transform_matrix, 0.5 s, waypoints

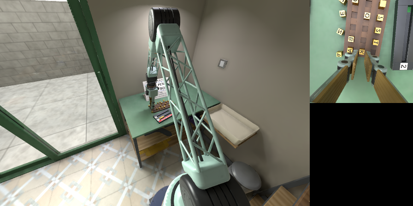R 819 -188 59, 0 0 -100, -100 2 0, 19. Base. Camera 55 171 804, 68 -35 -64, -46 -89 0
matrix: -0.020 -1.000 -0.001 0.819 -1.000 0.020 -0.004 -0.188 0.004 0.001 -1.000 0.059; gripper: 0.019
base: 0.000 0.000 0.000

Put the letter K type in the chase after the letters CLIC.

matrix: -0.020 -1.000 0.000 0.819 -1.000 0.020 -0.003 -0.188 0.003 0.000 -1.000 0.047; gripper: 0.000
